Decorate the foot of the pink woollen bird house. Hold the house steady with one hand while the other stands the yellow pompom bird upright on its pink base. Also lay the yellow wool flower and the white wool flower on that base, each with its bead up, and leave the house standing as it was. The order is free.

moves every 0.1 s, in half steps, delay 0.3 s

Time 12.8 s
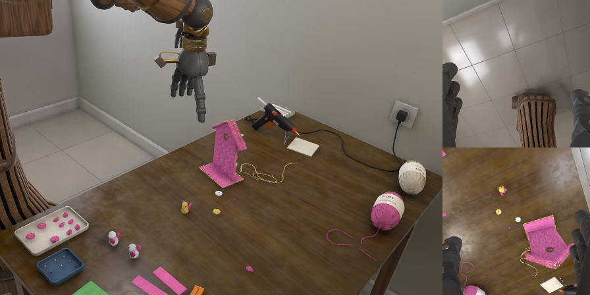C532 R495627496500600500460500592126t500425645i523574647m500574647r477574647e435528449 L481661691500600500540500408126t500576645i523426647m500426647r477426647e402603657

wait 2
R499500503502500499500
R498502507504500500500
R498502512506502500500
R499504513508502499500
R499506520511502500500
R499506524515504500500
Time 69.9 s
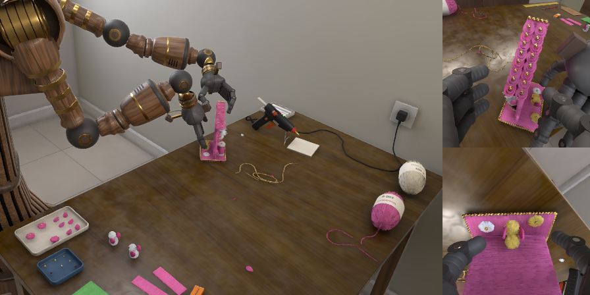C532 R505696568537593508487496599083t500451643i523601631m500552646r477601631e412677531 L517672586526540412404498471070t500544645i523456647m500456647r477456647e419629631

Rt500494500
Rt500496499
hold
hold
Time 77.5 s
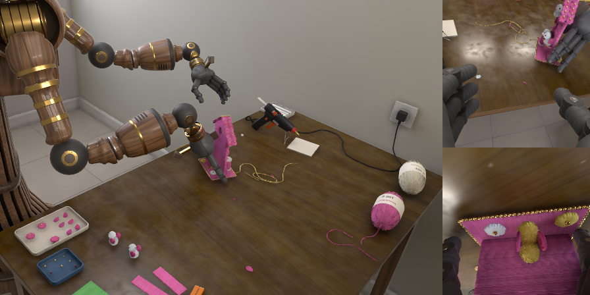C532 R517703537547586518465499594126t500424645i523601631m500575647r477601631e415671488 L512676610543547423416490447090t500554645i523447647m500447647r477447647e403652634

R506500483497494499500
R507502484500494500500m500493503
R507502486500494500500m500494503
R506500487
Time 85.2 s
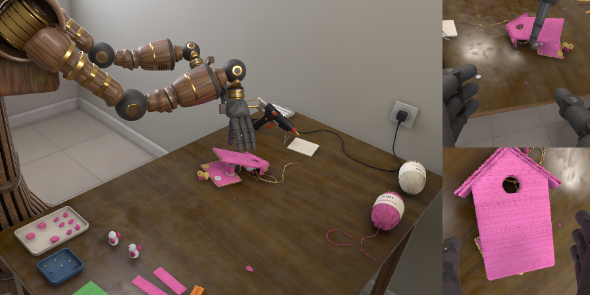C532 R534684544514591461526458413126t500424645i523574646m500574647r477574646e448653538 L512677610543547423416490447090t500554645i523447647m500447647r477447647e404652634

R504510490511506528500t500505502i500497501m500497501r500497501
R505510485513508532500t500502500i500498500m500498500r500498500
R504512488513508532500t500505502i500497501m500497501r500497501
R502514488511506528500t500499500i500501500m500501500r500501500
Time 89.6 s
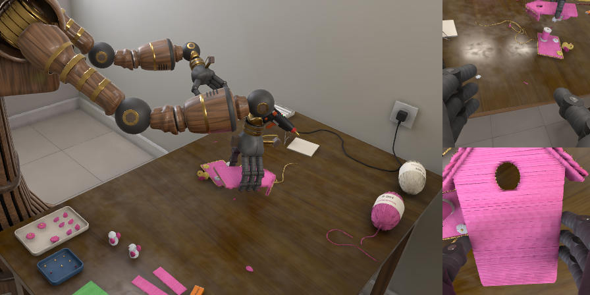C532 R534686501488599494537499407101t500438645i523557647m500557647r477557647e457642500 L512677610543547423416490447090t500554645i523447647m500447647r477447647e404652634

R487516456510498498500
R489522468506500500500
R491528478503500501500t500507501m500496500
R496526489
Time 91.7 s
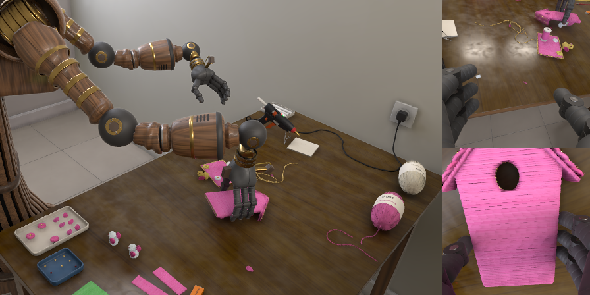C532 R529697485489599504539508408096t500440645i523554646m500554646r477555647e450643485 L512677610543547423416490447090t500554645i523447647m500447647r477447647e403652634

Rt500496500i500503499m500503500r500504500
Rt500495500i500505500m500504500r500505500
Rt500489500i500512500m500513500r500511500
Rt500490501i500513501m500513501r500515500
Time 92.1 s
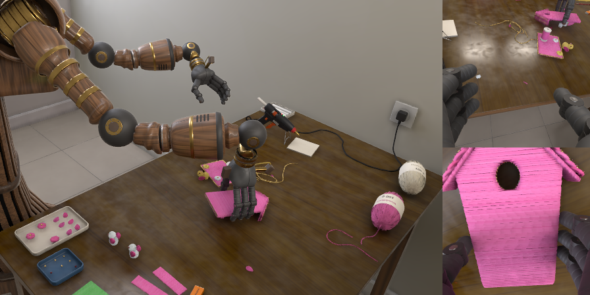C532 R529697485489599504540508409098t500439645i523556647m500555646r477556647e450643485 L512677610543547423416490447090t500554645i523447647m500447647r477447647e403652634

Ri500509501
Ri500506500m500506500
Rt500497500i500503500m500504500r500502500
hold
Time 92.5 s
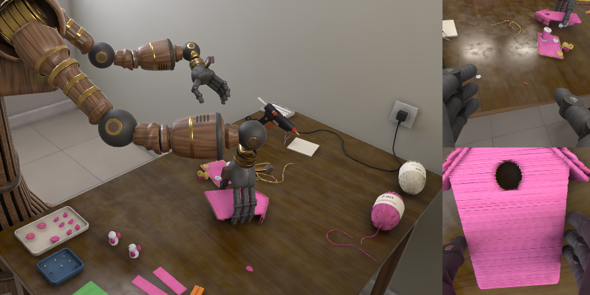C532 R529697485489599504540508409120t500430645i523568647m500567647r477567647e450643485 L512677610543547423416490447090t500554645i523447647m500447647r477447647e404652634

Ri500501500
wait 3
R499498498
R501488497
R502476499
R502468499
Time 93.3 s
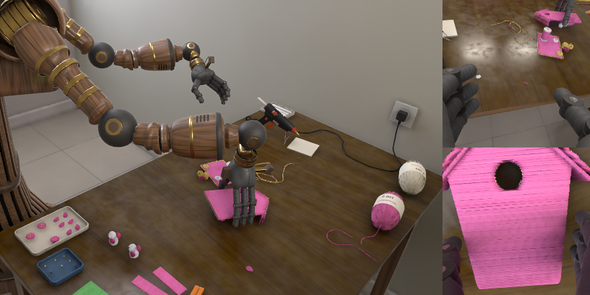C532 R529697485489599504540508409126t500424645i523574647m500574647r477574647e450643485 L512677610543547423416490447090t500554645i523447647m500447647r477447647e404652634

R502468499
R502478499
hold
R500498500
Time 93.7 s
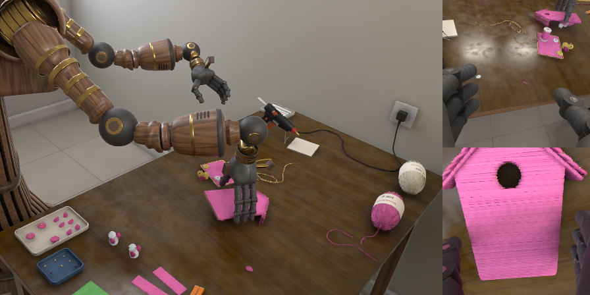C532 R530693485489599504540508409126t500424645i523574647m500574647r477574647e450642484 L512677610543547423416490447090t500554645i523447647m500447647r477447647e404652634

hold
R499498503
R494492513500500496500
R490484528502498493500
R486480546503498490500
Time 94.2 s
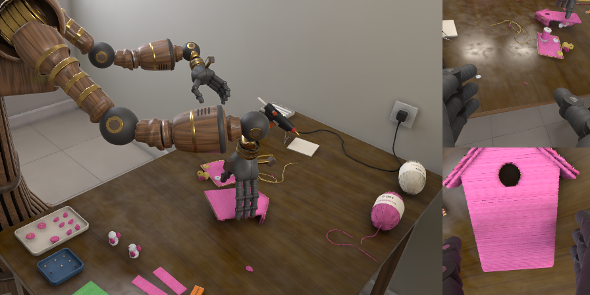C532 R530690485489599504540508409126t500424645i523574647m500574647r477574647e451641484 L512677610543547423416490447090t500554645i523447647m500447647r477447647e404652634

R484480562504496488500
R482490580503496486500
R480498592502496484500
R479504594504496483500
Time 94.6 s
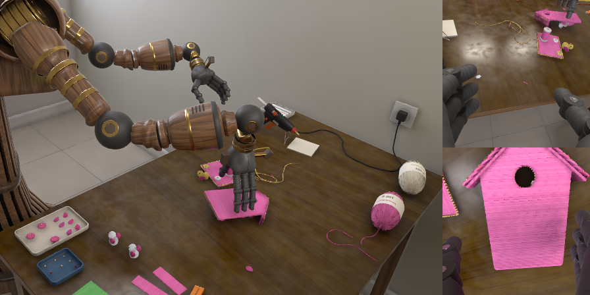C532 R528688491494600505541507409126t500424645i523574647m500574647r477574647e447644482 L512677610543547423416490447090t500554645i523447647m500447647r477447647e404652634

R480504592505494485500
R484508584505494485500
R486516574502496488500
R490526562496498501500
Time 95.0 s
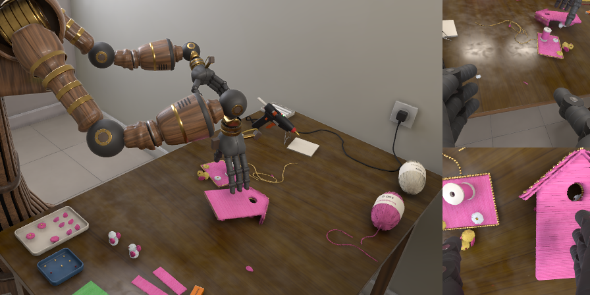C532 R525687509506600506545503411126t500424645i523574647m500574647r477574647e441652484 L512677610543547423416490447090t500554645i523447647m500447647r477447647e404652634

R492534550491500514500
R497538540490500519500
R498540529492500518500
R498536516494500511500
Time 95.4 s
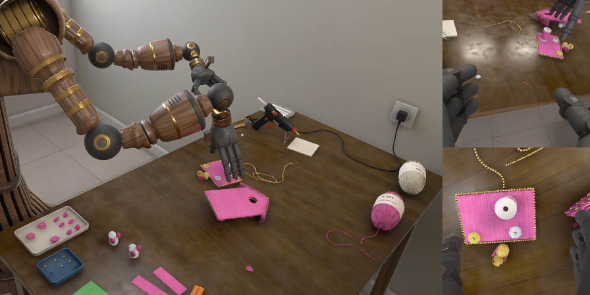C532 R522690526512599507548501412126t500424645i523574647m500574647r477574647e438659494 L512676610543547423416490447090t500554645i523447647m500447647r477447647e404652634

R498530507
R499524503
R498518501
R497510503
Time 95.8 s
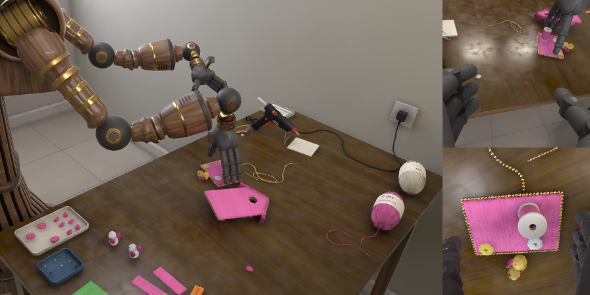C532 R521699532500600501548501412126t500424645i523574647m500574647r477574647e442661507 L512677610543547423416490447090t500554645i523447647m500447647r477447647e403652634

R496504506
R496498510
R494498513500502500500
R493498516500504500500
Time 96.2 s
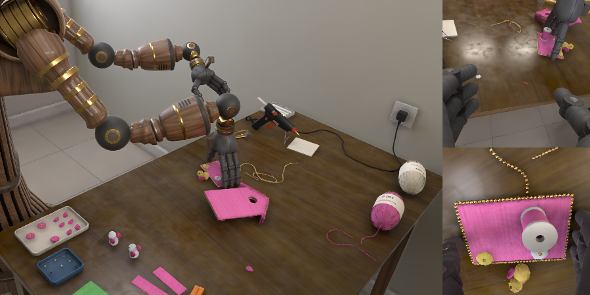C532 R521703533500600501548501412126t500424645i523574647m500574647r477574647e441662508 L512677610543547423416490447090t500554645i523447647m500447647r477447647e403652634

R491498516500504500500
R490500519500504500500
R491500521500504500500
R490498523500504500500
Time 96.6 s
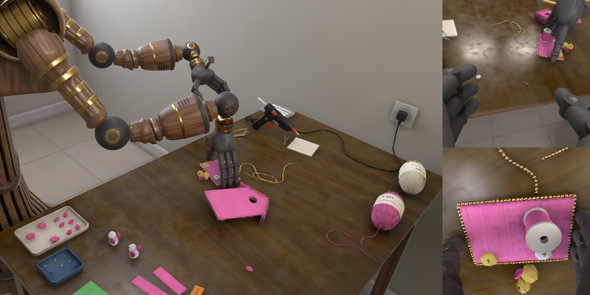C532 R520703536500600501546501411126t500424645i523574647m500574647r477574647e440662510 L512677610543547423416490447090t500554645i523447647m500447647r477447647e404652634

R488498524500506500500
R488500524500506500500
R488500524500506500500
R488498524500506500500
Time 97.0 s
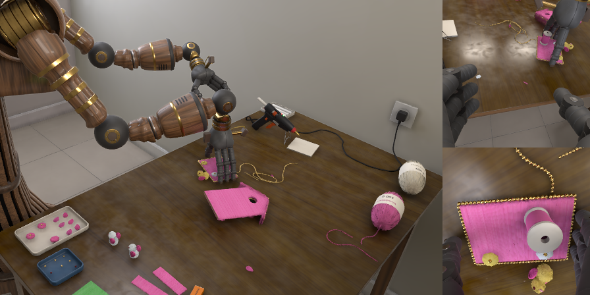C532 R518703540500600501544501410126t500424645i523574647m500574647r477574647e439664513 L512677610543547423416490447090t500554645i523447647m500447647r477447647e404652634

R488498524500506500500
R488500524500506500500
R488500524502506499500
R486500525502506499500
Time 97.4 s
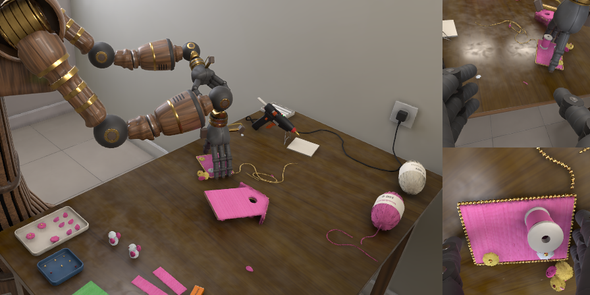C532 R515703545500600500539500408126t500424645i523574647m500574647r477574647e437665517 L512677610543547423416490447090t500554645i523447647m500447647r477447647e404652634

R485500523500504500500
R486500525500504500500
R486500525500506500500i500499500m500499500r500499500
R488498524501506502500
